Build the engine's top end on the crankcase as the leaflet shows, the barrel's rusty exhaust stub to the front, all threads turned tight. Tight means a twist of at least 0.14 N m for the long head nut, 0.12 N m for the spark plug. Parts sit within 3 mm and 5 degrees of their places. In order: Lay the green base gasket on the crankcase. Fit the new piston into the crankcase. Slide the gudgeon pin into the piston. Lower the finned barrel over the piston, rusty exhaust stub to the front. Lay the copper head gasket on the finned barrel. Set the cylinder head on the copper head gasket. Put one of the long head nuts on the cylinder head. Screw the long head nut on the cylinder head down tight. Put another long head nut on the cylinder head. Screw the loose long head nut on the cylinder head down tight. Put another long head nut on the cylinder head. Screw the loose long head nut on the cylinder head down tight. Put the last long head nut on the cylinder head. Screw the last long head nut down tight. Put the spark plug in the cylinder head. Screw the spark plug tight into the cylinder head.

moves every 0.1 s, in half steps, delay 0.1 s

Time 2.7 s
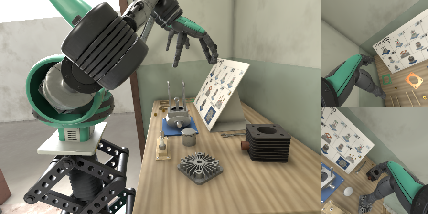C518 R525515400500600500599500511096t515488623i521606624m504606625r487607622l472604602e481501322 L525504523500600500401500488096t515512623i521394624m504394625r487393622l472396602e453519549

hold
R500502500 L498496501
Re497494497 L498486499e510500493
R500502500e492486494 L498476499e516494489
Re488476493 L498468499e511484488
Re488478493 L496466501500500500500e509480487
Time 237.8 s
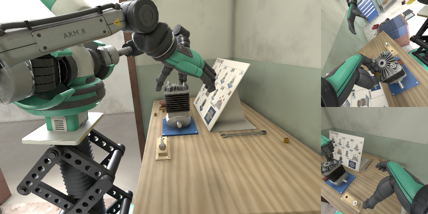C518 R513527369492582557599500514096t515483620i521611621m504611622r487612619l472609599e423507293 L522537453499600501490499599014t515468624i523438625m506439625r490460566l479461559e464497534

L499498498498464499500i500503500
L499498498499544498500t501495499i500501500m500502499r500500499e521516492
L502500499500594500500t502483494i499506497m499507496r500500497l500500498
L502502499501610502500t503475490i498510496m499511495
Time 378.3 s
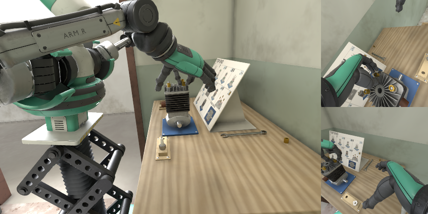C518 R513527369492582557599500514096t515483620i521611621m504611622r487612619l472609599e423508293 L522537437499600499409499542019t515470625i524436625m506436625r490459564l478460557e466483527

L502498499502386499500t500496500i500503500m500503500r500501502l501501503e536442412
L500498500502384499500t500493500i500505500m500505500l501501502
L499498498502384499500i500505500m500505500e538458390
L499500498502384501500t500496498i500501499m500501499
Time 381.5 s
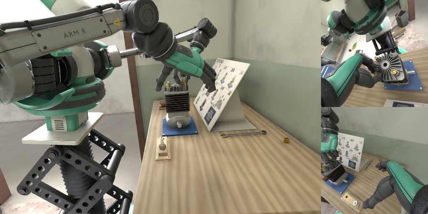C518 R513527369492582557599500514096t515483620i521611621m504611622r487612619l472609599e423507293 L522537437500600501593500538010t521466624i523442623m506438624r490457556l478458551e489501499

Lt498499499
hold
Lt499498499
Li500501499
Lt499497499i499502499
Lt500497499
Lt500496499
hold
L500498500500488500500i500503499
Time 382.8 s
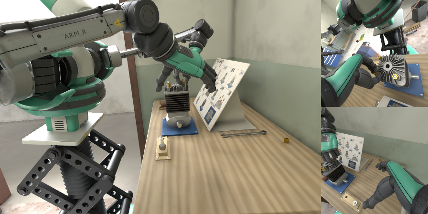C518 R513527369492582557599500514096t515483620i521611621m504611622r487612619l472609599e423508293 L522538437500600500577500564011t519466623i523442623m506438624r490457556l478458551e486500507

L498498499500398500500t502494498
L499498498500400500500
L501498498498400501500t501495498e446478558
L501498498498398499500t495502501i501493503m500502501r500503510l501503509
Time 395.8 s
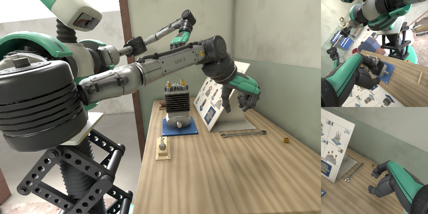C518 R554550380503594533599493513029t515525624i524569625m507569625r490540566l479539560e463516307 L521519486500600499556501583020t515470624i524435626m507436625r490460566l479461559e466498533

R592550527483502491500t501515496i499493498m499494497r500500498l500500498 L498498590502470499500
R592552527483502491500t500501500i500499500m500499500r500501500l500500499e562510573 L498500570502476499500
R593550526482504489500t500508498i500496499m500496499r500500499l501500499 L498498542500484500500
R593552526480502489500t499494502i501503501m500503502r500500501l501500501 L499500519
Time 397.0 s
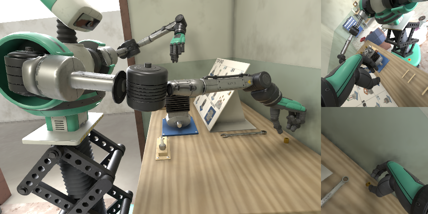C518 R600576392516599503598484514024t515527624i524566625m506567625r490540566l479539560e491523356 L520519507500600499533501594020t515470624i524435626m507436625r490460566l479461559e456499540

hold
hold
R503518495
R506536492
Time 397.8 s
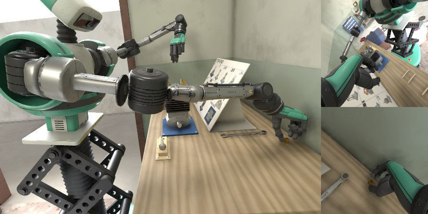C518 R602583391516599503598484513024t515527624i524566625m506567625r490540566l479539560e491526360 L520519507500600499533501594020t515470624i524435626m507436625r490460566l479461559e456499540

R498512501
hold
hold
hold
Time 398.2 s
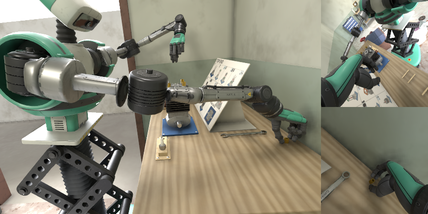C518 R601584391516599503598484513023t514528624i524566625m506567625r490540566l479539560e490527361 L520519507500600499533501594020t515470624i524435626m507436625r490460566l479461559e456499540

R499504502
R497500503t501498500
R497500503t502498501
hold
Rt502498501
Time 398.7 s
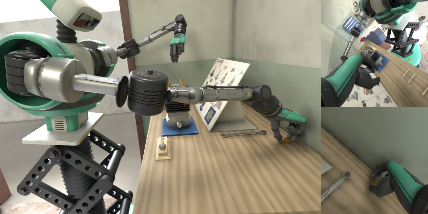C518 R601584391516599503598484514023t514528624i524566625m506567625r490540566l479539560e490527360 L520519507500600499533501594020t515470624i524435626m507436625r490460566l479461559e456499540

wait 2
Rt500505500i500495500m500495500
hold
Rt500506500i500495500m500495500
Rt500505500i500495500m500495500
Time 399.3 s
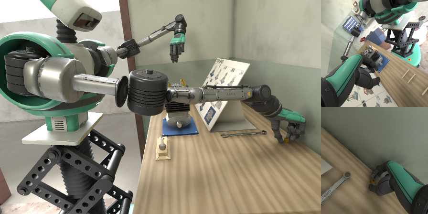C518 R601584391516599503598484513017t515531625i524563625m506563625r490540566l479539560e490527360 L520519507500600499533501594020t515470624i524435626m507436625r490460566l479461559e456499540

Rt500501500i500499500m500499500
Rt501510497i499495498m500495498r500500499l500500499
Rt502520493i498490497m500491496r500500497l500500497
Rt502524490i498488496m499488495l501500497
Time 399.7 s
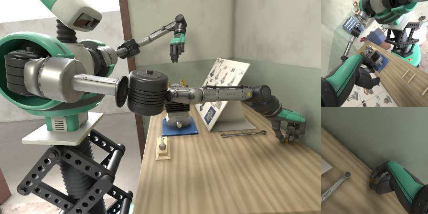C518 R601585391516599503598484513006t516537624i524558625m506558625r490540566l479539559e490527360 L520519507500600499533501594020t515470624i524435626m507436625r490460566l479461559e456499540

Rt502523490i497487495m499489495r500500497
Rt501520491r500500497l501501497
Rt501517493i497488495m500492496
Rt500515494i498490496m500493497r500500497l500500498
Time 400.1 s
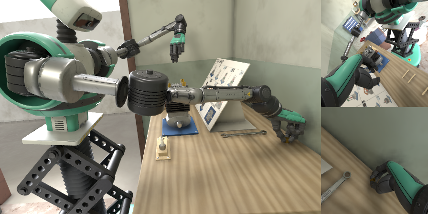C518 R601585391516599503598484513002t516540623i523558625m505556624r490540562l479540555e490527360 L520519507500600499533501594020t515470624i524435626m507436625r490460566l479461559e456499540

Rt500513495i499491497m501494497r500500497l500500498
R500494500t500511496i499492497m501495498l500500498
R500488500t500510496r500501498l500501498
R498478499t499509497i498493498m500496499r500501498
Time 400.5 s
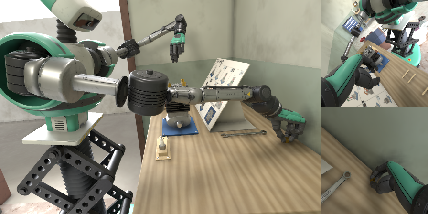C518 R601584391516599503598484513003t516539623i525558625m506557624r490540558l479540553e490527360 L520519507500600499533501594020t515470624i524435626m507436625r490460566l479461559e456499540

R494472500t499509497m500496498l500501499
R487464500t501510497i498494498r499501499l500501499e499480463
R479458500t501509497i498495498
R479466500i498496498r499501499
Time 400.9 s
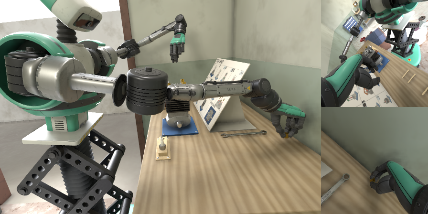C518 R599578391516599503598483513004t516538624i524557625m506557625r490541557l478541551e490523352 L520519507500600499533501594020t515470624i524435626m507436625r490460566l479461559e456499540

R487484500t500508497r500502499
hold
Rt500510496i499493498
Rt500512496m500495498
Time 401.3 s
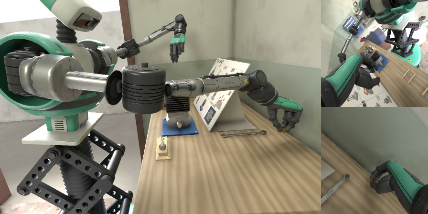C518 R597574391516599503598483513004t516538624i524558625m506557624r490543556l478541551e490522349 L520519507500600499533501594020t515470624i524435626m507436625r490460566l479461559e456499540

Rt501513495i498492497m500494497
hold
hold
R477472501500488500500
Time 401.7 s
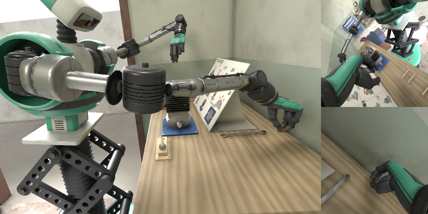C518 R597575391516599503598484513003t516539623i524558625m506557624r490543556l478541551e490522349 L520519507500600499533501594020t515470624i524435626m507436625r490460566l479461559e456499540

R452444502498474501500
R435422501498466499500
R426420505500462500500t500514495i498491497m499493497e470468421
R428424511501460502500
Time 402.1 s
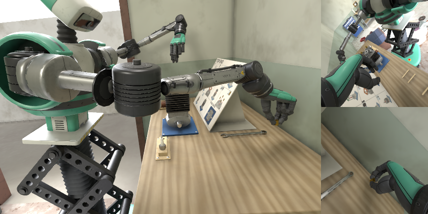C518 R589566392516599504595484528003t516539623i524558625m506557624r490543556l478541551e486520338 L520519507499600499533501594020t515470624i524435626m507436625r490460566l479461559e456499540

R432434516501460502500
R435442521501460502500
R436444523499460502500t501512495i498492497m500494497
R435446526498460501500
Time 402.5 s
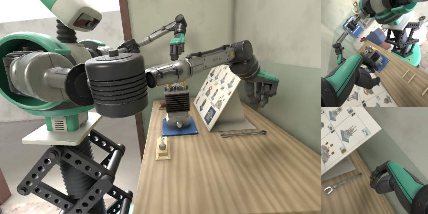C518 R573550396514599508581484556003t516539623i524558625m505557624r490543556l478541551e481514326 L520519507499600499533501594020t515470624i524435626m507436625r490460566l479461559e456499540

R434450530500458500500t500511496m501495498
R434452532501458502500t500512496
R434452532499458502500t500513495m500494497
R436450532499460502500m500494497
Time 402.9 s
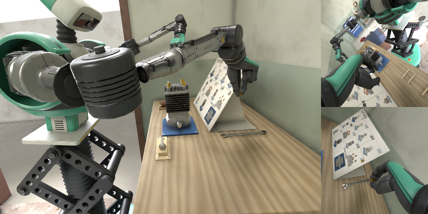C518 R561542402511599511564484575003t516539623i524558625m506557624r490543556l478541551e479513324 L520519507500600499533501594020t515470624i524435626m507436625r490460566l479461559e456499540

R434452532501460502500e500484500
R435454534501460502500t500512496
R436458536500460500500
R437466542499458502500
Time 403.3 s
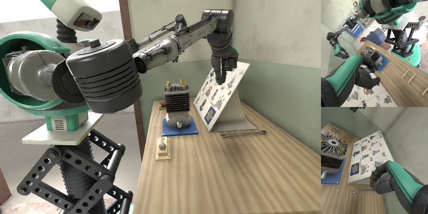C518 R547532408507599513540485590003t516539623i524558625m506557624r490543556l478541551e479511323 L520519507500600499533501594020t515470624i524435626m507436625r490460566l479461559e456499540

R441474547499458502500
R447480551501460502500i499493498m500495498
R447488553500460500500t500511496
R446494558498460501500
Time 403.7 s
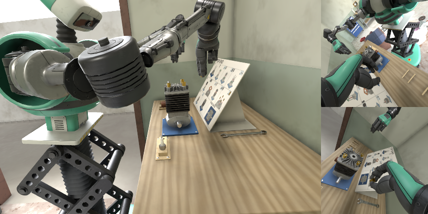C518 R534526419502599514509486599003t515539624i524558625m506557625r490543556l478541551e483510330 L520519507499600499533501594020t515470624i524435626m507436625r490460566l479461559e456499540

R447498560498460501500t501510497i498494498m500495498e524496547
R450502563501460502500t501509497m500496498e523498549
R451504565501462502500i498495498
R451504565500462500500t500508497
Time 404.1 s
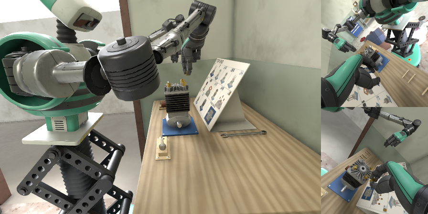C518 R523526432498599513479487597004t516539624i524558625m506557625r490543556l478541551e488510341 L520519507500600499533501594020t515470624i524435626m507436625r490460566l479461559e456499540

R451506565498460501500t500507498m500497499
R450506563498460501500
R451508560500462500500t500509497
R462514549500470500500
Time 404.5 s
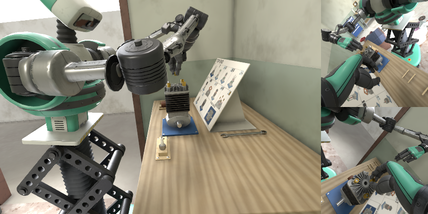C518 R513527444495599511456488589004t516538624i524558625m506557625r490543556l478541551e491511351 L520519507500600499533501594020t515470624i524435626m507436625r490460566l479461559e456499540

R475522535500480500500
R486516517500490500500t500508497
Re501496502
hold
